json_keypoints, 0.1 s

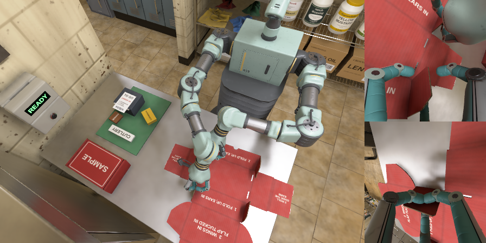R 737 -34 44, 47 1 -88, -77 49 -41, 0, tips 0 -8 131, 6 0 131, -9 5 133. L 582 -52 62, 50 -17 -85, 76 -39 52, 50, tips 0 32 133, 27 -16 133, -29 -19 132. Base. Camera 892 56 985, -40 -27 -88, -46 88 -7
{"right": {"points": [680.7, -35.7, 150.3, 745.1, -39.2, 48.6, 729.4, -29.3, 40.3], "thumb": [0.0, -8.4, 130.6], "index": [5.6, 0.3, 131.0], "middle": [-9.2, 5.0, 133.2]}, "left": {"points": [521.9, -30.9, 163.8, 608.2, -65.1, 80.1, 554.9, -38.1, 43.4], "thumb": [0.0, 32.2, 132.8], "index": [27.2, -16.2, 132.7], "middle": [-29.4, -19.4, 132.4]}, "base": [0.0, 0.0, 0.000]}

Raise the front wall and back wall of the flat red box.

{"right": {"points": [680.4, -36.2, 150.5, 749.5, -42.4, 51.3, 725.1, -26.9, 38.4], "thumb": [0.0, 6.7, 117.8], "index": [-15.3, -8.7, 107.9], "middle": [15.8, -9.2, 107.0]}, "left": {"points": [466.8, -32.4, 183.2, 559.1, -61.4, 104.4, 504.3, -48.4, 65.2], "index": [26.6, -16.8, 132.5], "middle": [-27.3, -16.6, 132.9]}, "base": [-0.1, 0.0, 0.000]}
